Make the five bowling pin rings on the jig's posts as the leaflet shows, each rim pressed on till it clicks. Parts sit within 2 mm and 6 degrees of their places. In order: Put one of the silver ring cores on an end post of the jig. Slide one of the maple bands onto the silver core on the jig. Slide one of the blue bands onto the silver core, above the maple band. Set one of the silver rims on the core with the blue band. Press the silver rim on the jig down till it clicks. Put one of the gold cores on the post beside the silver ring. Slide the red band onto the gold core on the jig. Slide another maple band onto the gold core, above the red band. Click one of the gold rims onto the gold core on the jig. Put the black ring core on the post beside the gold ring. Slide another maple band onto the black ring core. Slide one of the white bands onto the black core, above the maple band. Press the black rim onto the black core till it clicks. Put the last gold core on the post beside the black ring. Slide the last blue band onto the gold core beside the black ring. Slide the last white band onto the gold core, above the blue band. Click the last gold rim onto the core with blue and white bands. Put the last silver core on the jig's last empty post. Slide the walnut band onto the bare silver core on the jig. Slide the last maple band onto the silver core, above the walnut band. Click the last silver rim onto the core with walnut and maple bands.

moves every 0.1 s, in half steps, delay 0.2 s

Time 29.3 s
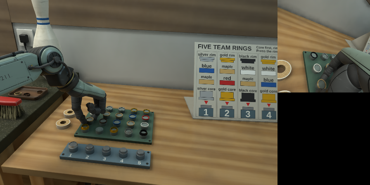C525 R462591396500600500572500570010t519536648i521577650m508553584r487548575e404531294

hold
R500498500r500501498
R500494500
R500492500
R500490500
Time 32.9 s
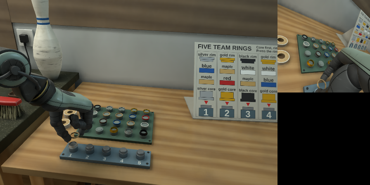C525 R459584364501600503571497570010t519535648i521576650m508553580r487550571e387536270

Re505540506
Re507542507
Re507544509
Re509544509
Re509544511
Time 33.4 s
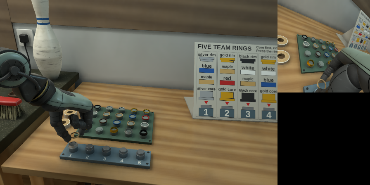C525 R459584364501600503571497570010t519535648i521576650m508553580r487550571e388548271

Re509544511
Re509544513
Re512544515
Re514544517
Re512540515
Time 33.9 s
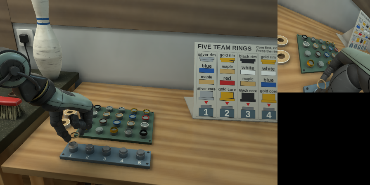C525 R459584364501600503571497570010t519535648i521576650m508553580r487550571e390560274

Re511534513
Re509530513
Re509524511
R500502500e507518509
Re505514506
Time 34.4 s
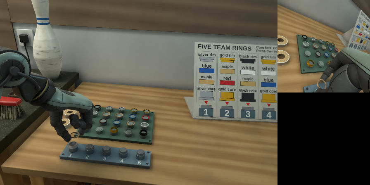C525 R459584364501600503571497570010t519535648i521576650m508553580r487550571e393568277

Rt502504500
hold
hold
hold
R499502492496500500500
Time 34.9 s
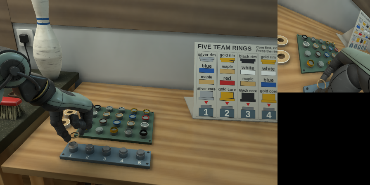C525 R459584364501600503571497570010t520535649i521576650m508553580r487550571e394571278

R498504482494500503500
R498508482t499504499i500497499r500500501
R499512486t499503499
R499514492
R500512498t500505499i500495499
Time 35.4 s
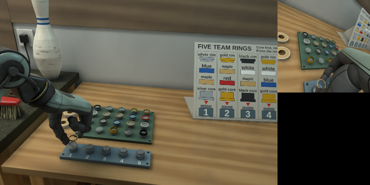C525 R459585361500600500571500570010t520535649i521576650m508553580r487550571e393571278

R500508500i501495499
R500506500
hold
hold
hold
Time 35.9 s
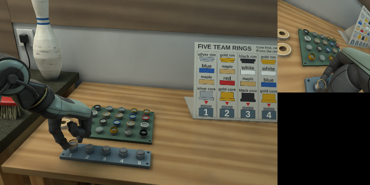C525 R459588360500600500571500570010t519535649i521576650m508553580r487550572e391570276

hold
R498502500
R498504500
R500506500
R502508500
R500508500
R500504500
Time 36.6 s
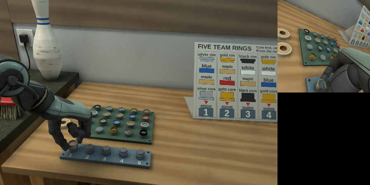C525 R458589360500600500571500570010t519536649i521576650m508553580r487550572e391570275

hold
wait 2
Rt500502500i500498500
Rt500499500i500500501
Ri500501500
Rt500499500
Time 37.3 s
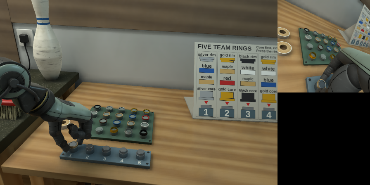C525 R459590360500600500571500570010t519535649i521577650m508553580r487550572e391570275

Rt500499500i500501499
Rt500499500i500502500
Rt500495500i499505500m500500501
Rt500494500i499505500m500499504r500499504
Ri499504500m500500506r500499506
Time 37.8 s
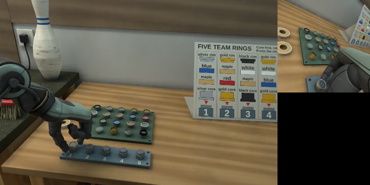C525 R459590360500600500571500570013t519534649i521578650m508553580r487550572e391570275

Rm499500506r500499506
Rm499501504r500499504
Rm500500503
hold
hold
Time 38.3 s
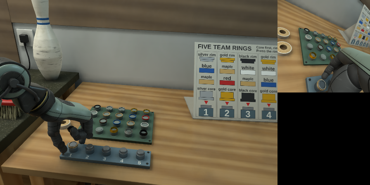C525 R459590360500600500571500570021t519528649i520584650m508552588r487548579e391570275

R500488502
R503474506
R511474513
R520480524
R530486537r500500501
R539490548
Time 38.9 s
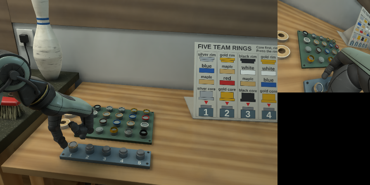C525 R460585362500600500571500570021t519528649i520584650m508552589r487548579e395571280

R548492556
R554494563
R555498567
R553502565500500498500
R548504562
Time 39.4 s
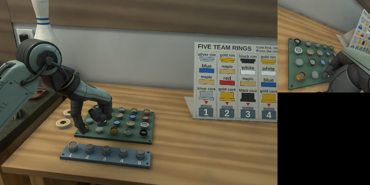C525 R471583375500600500571500570021t519528649i520584650m508552589r487548580e406571294

R542506556
R534510543
R525514528
R514520515
R505522508
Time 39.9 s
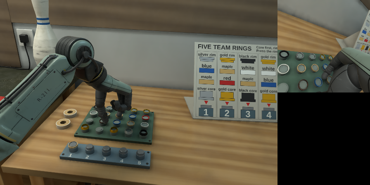C525 R485585392500600499571501570021t519528649i520584650m508552589r487548580e418568308

R500514502
hold
hold
R500506500
R500512500
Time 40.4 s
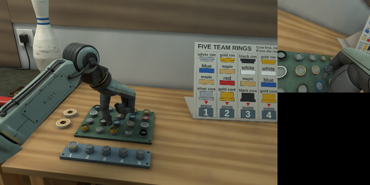C525 R486589393500600500571500570021t519528649i520584650m508552589r487548580e417568308

R500514500
R500512500
hold
R500502500
hold
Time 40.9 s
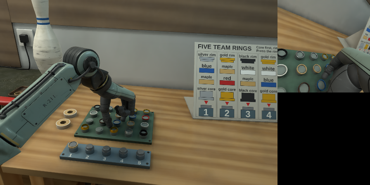C525 R486591393500600500571500570021t519528649i520584650m508552589r487548580e417568307

hold
Rt501503500i500498500
Rr500500499
Rt501506499i501495499m500500497r500500497
Rt500501500i500499500m500500501r500501500
Rt500503499i500496499m499500500r500500499
Rt499499500i499501500m500501502r500500502
Rt500503500i500497500
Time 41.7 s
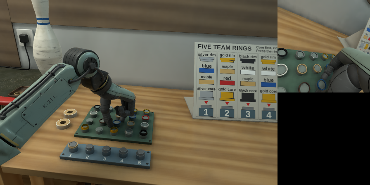C525 R486591393500600500571500570014t520533648i520580649m508552589r487549579e417568307

Rr500500501
Rt500503500i500497500
hold
Rt500504499i500496499m500500497r500500497
Rm500499496r500500496
hold
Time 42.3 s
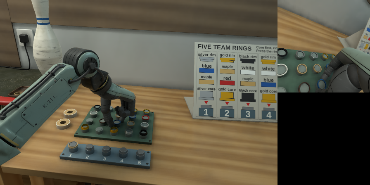C525 R486591393500600500571500570012t520535648i520578650m508553589r487548580e417568307

Rm500500496r500500497
Rm500500496r500500497
R500498500m500500496r500500497
R500482498m500500497r500501497
R495468492
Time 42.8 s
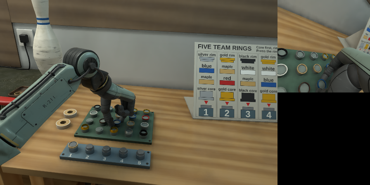C525 R486591393500600500571500570010t520536648i521577650m509552582r487549573e417568307

R488468485
R481478474
R470486461
R461490452500500500500
R452494442
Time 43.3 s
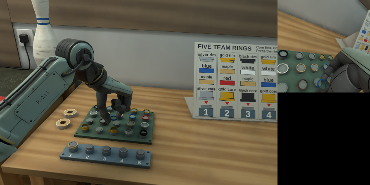C525 R482585387501600500571499570010t520536648i521577650m509553580r487550572e414569304

R446496437
R441498435500500500500
R441502435
R446504439
R452506446498500500500
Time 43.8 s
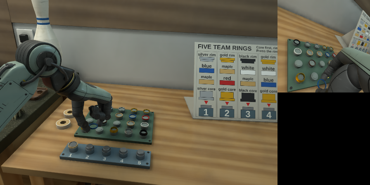C525 R467584371502600501572498570010t520536648i521577650m509553580r487550572e401571288

R466510459
R475514470
R486518483
R495520494
R500512500
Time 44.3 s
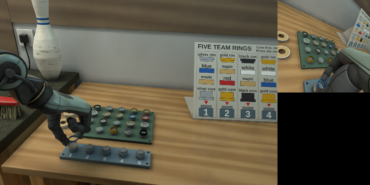C525 R458586361502600500572498570010t520536648i521577650m509553580r487550572e392570277

R498504500
hold
R500500498
hold
hold
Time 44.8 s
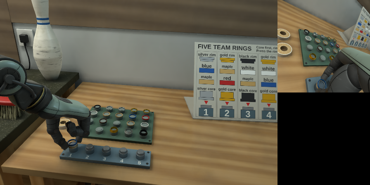C525 R458588360502600500572499570010t520536648i521577650m509553580r487550572e391570275

R502500502
R504500502
hold
hold
R500500498
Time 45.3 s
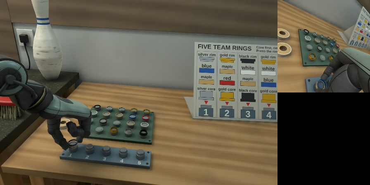C525 R458588360501600500572499570010t520536648i521577650m509553580r487550572e391570275

hold
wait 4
R500502500
R500504500
R500504500
hold
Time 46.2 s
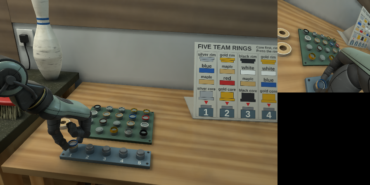C525 R458589360501600500572499570010t520536648i521577650m509553580r487550572e391570275

R500502500
hold
hold
hold
R502500500
